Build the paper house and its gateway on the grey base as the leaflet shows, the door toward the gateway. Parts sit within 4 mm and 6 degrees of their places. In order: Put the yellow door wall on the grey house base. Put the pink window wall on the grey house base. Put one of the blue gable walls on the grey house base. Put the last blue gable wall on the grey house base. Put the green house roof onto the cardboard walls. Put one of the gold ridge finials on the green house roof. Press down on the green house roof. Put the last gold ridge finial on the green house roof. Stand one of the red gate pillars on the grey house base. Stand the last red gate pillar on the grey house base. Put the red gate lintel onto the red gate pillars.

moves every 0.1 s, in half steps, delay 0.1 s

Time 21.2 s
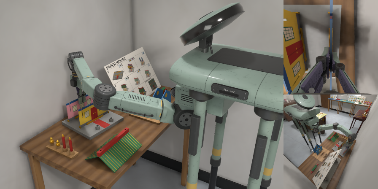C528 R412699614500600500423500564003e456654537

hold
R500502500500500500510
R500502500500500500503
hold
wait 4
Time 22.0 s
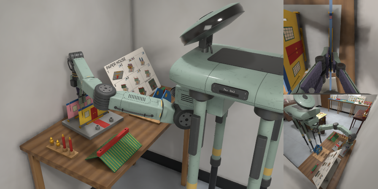C528 R412699614500600500423500564008e456654537

hold
hold
hold
hold
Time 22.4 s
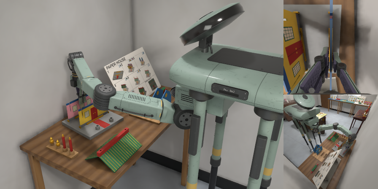C528 R412699614500600500423500564008e456654537

hold
hold
R500480500
R500458500
R502442501
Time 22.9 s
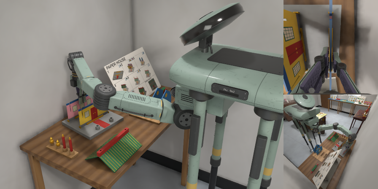C528 R412698614500600500423500564008e456654537

R506440502500500500520
R528438505
R555440506500498500500
R584452507500496500500
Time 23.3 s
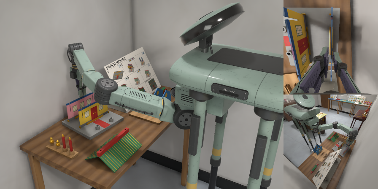C528 R414686614500600500423500564014e458648538

R602474509500496500500
R614488511498494499500
R614494513499494497500
R616496511
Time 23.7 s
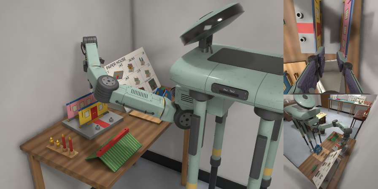C528 R434679616499600500421499562028e459643533

R616498511501496498500
R614498511501494498500
R616498511
R618496512499496497500
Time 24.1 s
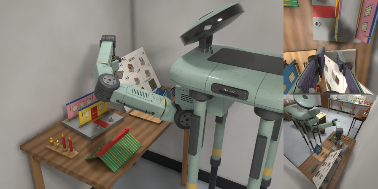C528 R455678618499600500420499560028e461640530

R618496512499494497500
R616498513
R616498513501496498500
R616496511501496498500e510484539
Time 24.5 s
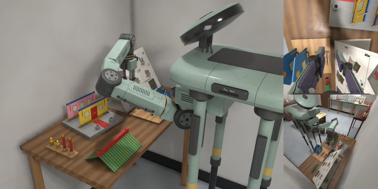C528 R481677620499600500417499556028e463636534

R616496511501494498500e503504554
R614498513e504504558
R606498512499496497500e513490557
R585498509501496498500e510498552
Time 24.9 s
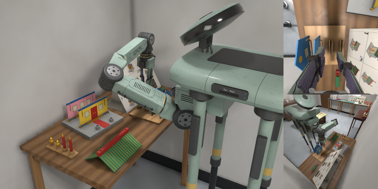C528 R502676622499600500416499554028e464634544

R561498506e501518547
R530500504
hold
hold
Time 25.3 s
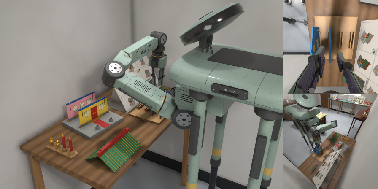C528 R519676624499600500415499552028e466635553

hold
R500524500
R503546499498500499488
R503560499
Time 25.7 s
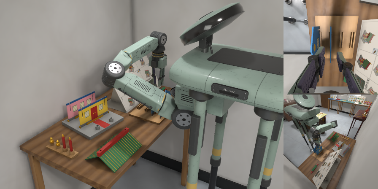C528 R519678624500600500415500552028e465635553

R500562500500500500500
R500554500
R500542500
R500524500
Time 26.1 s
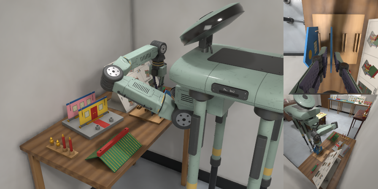C528 R519690623500600500415500552016e463640554

hold
hold
R500498500500500500484
hold
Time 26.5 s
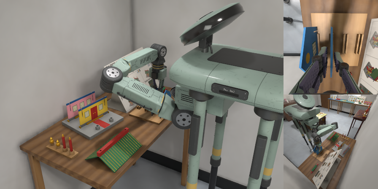C528 R519693623500600500415500552016e463642554

hold
hold
hold
hold
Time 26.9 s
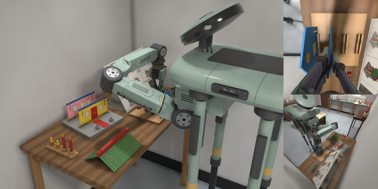C528 R519693623500600500415500552003e463641554

hold
hold
hold
hold
R500482500
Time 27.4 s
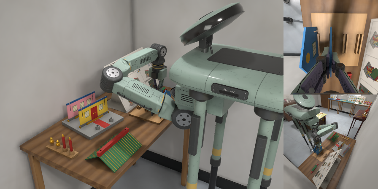C528 R519693623500600500415500552003e463641554

R500462500
R498444499500498500500
R490436499500496500500
R469424492500488500500
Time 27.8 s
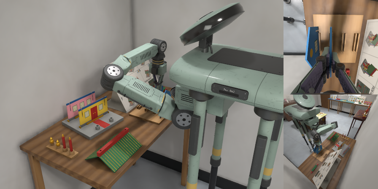C528 R519684623500600500414500551003e464639553

R444418484500480500500
R420426475500472500500
R404444470500466500500
R395460467498460499500
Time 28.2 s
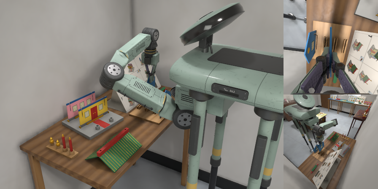C528 R506669620501600501407500537003e465633545

R393470466497460501500
R393476466499460502500
R391482466499460502500
R391488468499460502500
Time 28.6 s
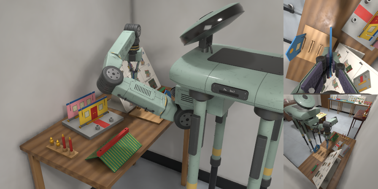C528 R484662613501600500400501510003e464632532

R389490467499458502500
R391490466499458502500
R391490466499460502500
R392492468499460502500
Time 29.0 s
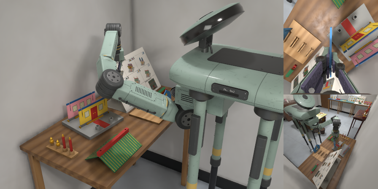C528 R464660607501600500401501483003e465632523

R391492468499460502500
R391492466499460502500
R392492468499460502500
R392492468499460502500
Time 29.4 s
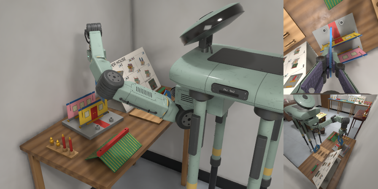C528 R439658599501600500412501453003e465632520

R391494468499460502500
R392498468499460504500
R400506471499464504500
R429522480499474504500
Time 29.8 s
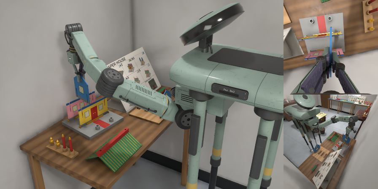C528 R419657593502600500426501432003e465632524

R459534491499484502500
R484526499
hold
hold
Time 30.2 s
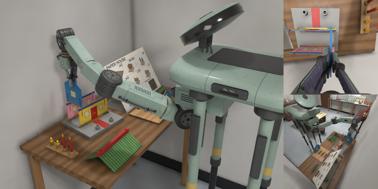C528 R409662590501600500436500423003e463634527

hold
R500502500
R501506503
R501512503
R500516500
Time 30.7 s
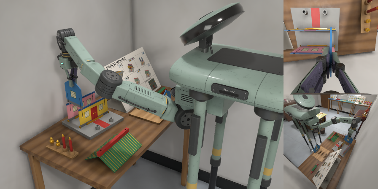C528 R409663590500600500436500423003e463635527

R500520500
R500524500
R500540500
R500550500
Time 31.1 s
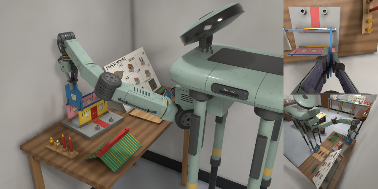C528 R409667590500600499436500423003e462636525

R500550500
R500538500
R500528500
R500518500
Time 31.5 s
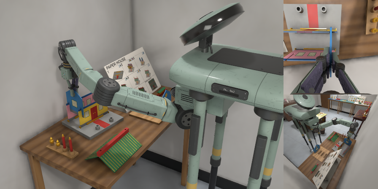C528 R409677590501600500436500423003e461641522

R500510500
hold
hold
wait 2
R500516500
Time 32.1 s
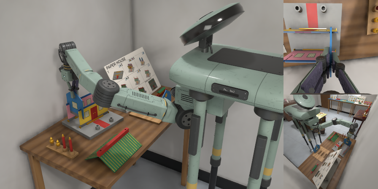C528 R409679590500600500436500423003e461642521

R501534498
R501546498e492530485
R500544500502500501500
R499536502
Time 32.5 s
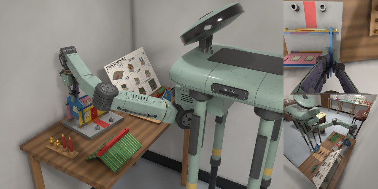C528 R409686590500600500436500423003e460645519

R500526500
R500518500
R500512500
R500506500
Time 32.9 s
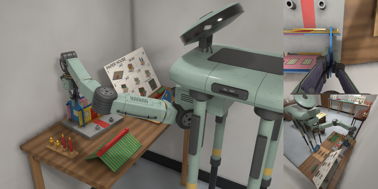C528 R409691590500600500436500423003e459649517

hold
hold
R500500500
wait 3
R500500500500500500510
hold
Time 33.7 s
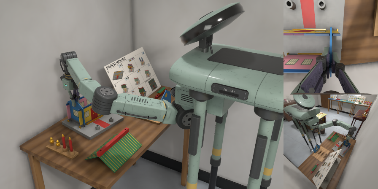C528 R409691590500600500436500423003e459649517

hold
hold
R500490500500500500512
R500468500
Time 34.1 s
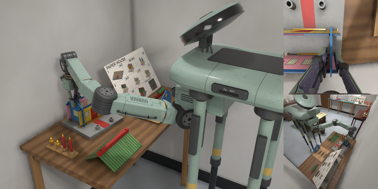C528 R409691590500600500436500423016e459649517

R504440501
R512416502500504500500
R532416506500512500500
R567444514500522500500
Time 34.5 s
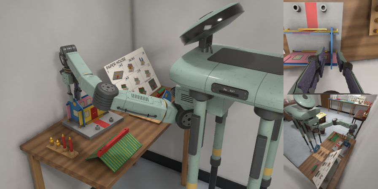C528 R410680590500600500435500424028e460643519

R596478521500532500500
R610496524500536500500
R614502525498538499500
R610504524498538499500
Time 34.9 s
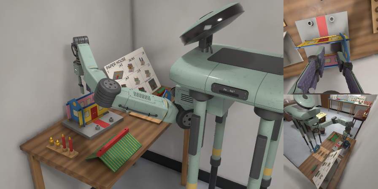C528 R427672594499600501421500439028e463639515

R610506524499538497500
R610506524501536498500
R612504525501536498500
R610504524501538498500
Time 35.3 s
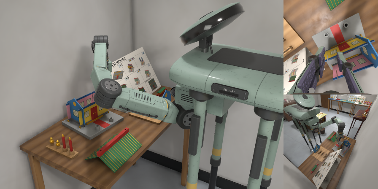C528 R450673599499600500408499462028e463639513

R609504526499538496500
R613506527499538496500
R612504525501538498500
R612504525501538498500
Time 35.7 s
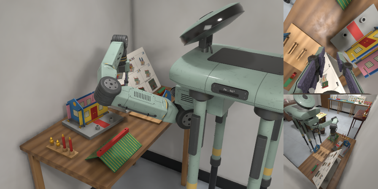C528 R473674604499600500401499488028e463638518

R614504525501538498500
R613506527499538497500
R614506525499538497500
R614504525501538498500e504492577
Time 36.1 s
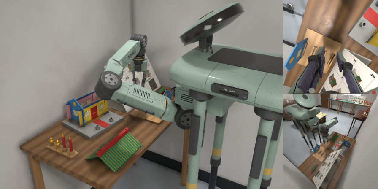C528 R496675609499600500401499515028e462636528

R612504525501536498500e509492581
R606504525501536498500
R596504521501532498500
R577502517501526498500
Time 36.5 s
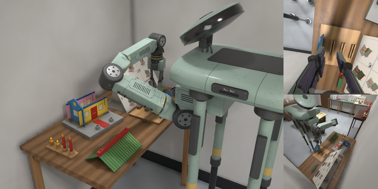C528 R519676614499600500408500540028e465633545

R551502511501518498500
R523502506
R506500502
hold
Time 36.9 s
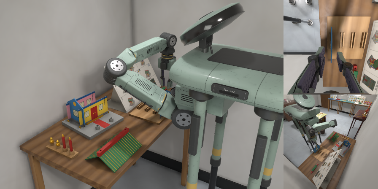C528 R531676616500600500415500552028e467632554

R499500502500500500500
R499510502
R497530501
R497550501500500500488
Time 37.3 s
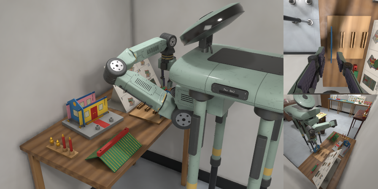C528 R531677616500600500415500552028e467632554

R497560501
R500558500
R500548500
R500538500
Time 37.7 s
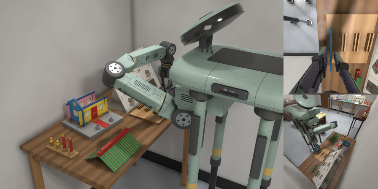C528 R531689617500600500415500552016e465636555

R500520500
hold
hold
R500500500500500500484
R500500500
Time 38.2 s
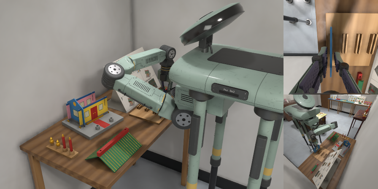C528 R530693617500600500415500552016e465638555

hold
hold
hold
hold
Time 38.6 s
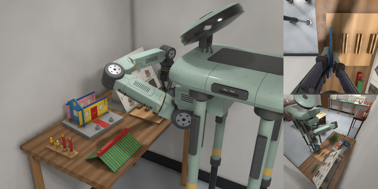C528 R530693617500600500415500552003e465638555

hold
hold
hold
hold
R500482500
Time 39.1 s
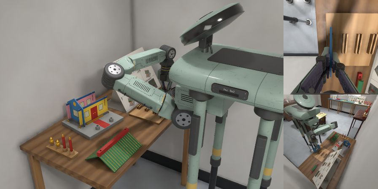C528 R530693617500600500415500552003e465638555

R500464500
R496448501500502500500
R485444501500506500500
R461450502500518500500
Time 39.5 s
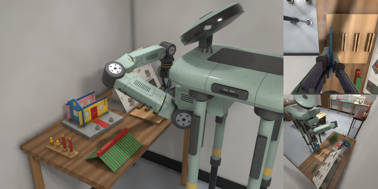C528 R530687617500600500415500553003e466635554

R441460501500530500500
R427470503500538500500
R425476504499540502500
R427482503499538502500
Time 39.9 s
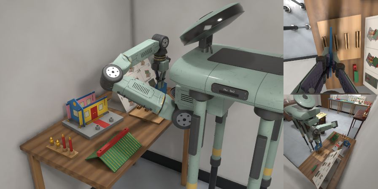C528 R521678617500600501424500565003e463639549

R425482503499538502500e494502468
R423482502499538502500e498490461
R423480502499538502500e503480461
R425482504500538500500e500494475
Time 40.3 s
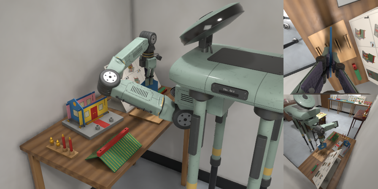C528 R504673618500600500448500585003e461641543

R425482504500540500500e501492477
R425482503499540502500e503490480
R425480503501538503500e501496485
R427480503500538500500e499500491
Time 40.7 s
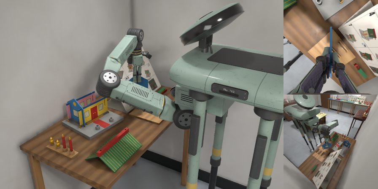C528 R488670619500600500474501596003e461639538

R425482504500540500500e504490489
R425482503499538502500e504488493
R425480503501538503500e503496499
R427482503501538503500e504488499
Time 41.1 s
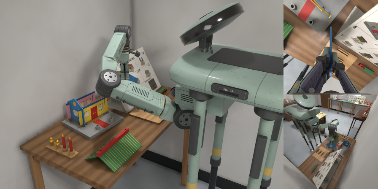C528 R472666619501600499501501600003e461638536

R425482504499540502500e508484503
R425480504499540502500e505490510
R425480504500538500500
R425480503502538501500
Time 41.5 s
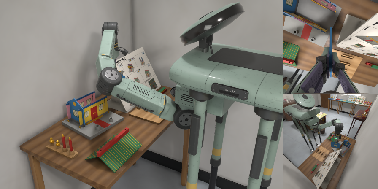C528 R457662620500600499529500596003e462636538

R425482503501540503500
R427488503501540503500
R433498505499534502500
R451516503499524502500
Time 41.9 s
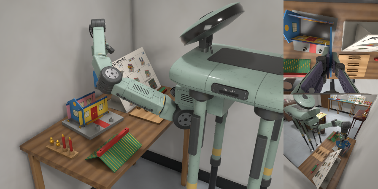C528 R442658620501600500554500584003e462637542

R473528504499514502500
R489524503
R497510501500502500500
hold
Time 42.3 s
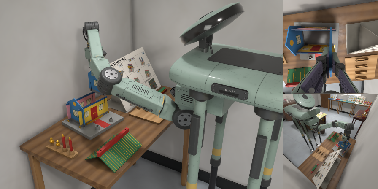C528 R434662621500600500563500577003e462639544

hold
R501502498500502500500
R501504498
R501510498
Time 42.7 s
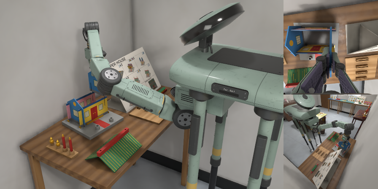C528 R434662621500600500564500577003e462640544

R502516501
R500522500
R500524500
R500538500e500496481
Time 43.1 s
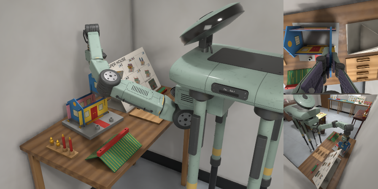C528 R435665621500600500564500576003e461641543

R500550500e499498477
R500548500
R500540500
R500528500
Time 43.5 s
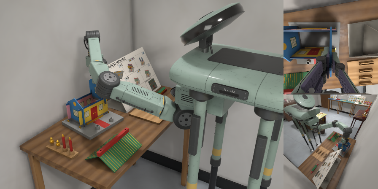C528 R435673621500600499564501577003e460642539

R501520498
R500510500
hold
hold
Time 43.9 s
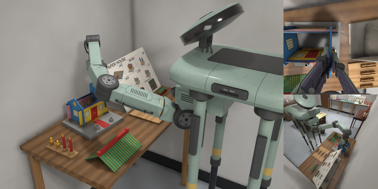C528 R435679621500600500564500576003e459645538

R500500500
R500504500
R500518500
R500532500
